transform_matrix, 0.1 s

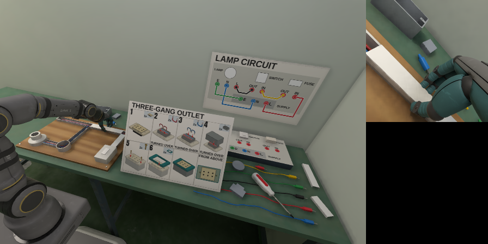R 488 5 31, 3 0 -100, 100 3 3, 23, tips 13 22 105, 17 57 105, 4 57 105. Base. Camera -103 -515 600, 80 15 -58, 24 -97 8
matrix: -0.028 0.999 0.029 0.488 1.000 0.028 0.002 0.005 0.001 0.029 -1.000 0.031; gripper: 0.023; thumb: 0.013 0.022 0.105; index: 0.017 0.057 0.105; middle: 0.004 0.057 0.105
base: 0.000 0.000 0.000

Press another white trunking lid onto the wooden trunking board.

matrix: -0.028 0.999 0.029 0.488 1.000 0.029 -0.002 0.005 -0.003 0.029 -1.000 0.030; gripper: 0.008; thumb: 0.013 0.038 0.100; index: 0.018 0.048 0.103; middle: 0.003 0.052 0.103
